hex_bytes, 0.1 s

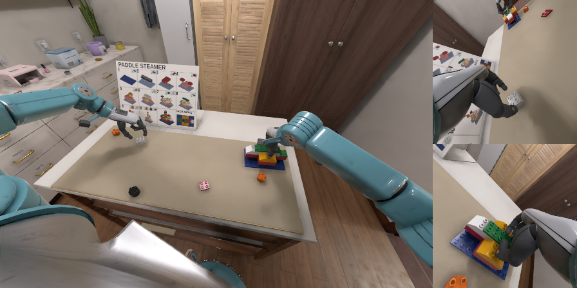R 201 425 371, 0 100 0, 11 0 99, 6, tips 17 32 102, 18 64 106, 6 43 74. L -351 440 469, 0 100 1, -95 0 -31, 27, tips 15 -17 124, 15 -76 125, 6 -43 75. Base. Head 27 47. Camera 498, 0 73 69, 100 0 0

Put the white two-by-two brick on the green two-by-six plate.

800800800800800800D758007EF806800800800800800800800800800800800800B7F800800800800800800800800800800800800800800
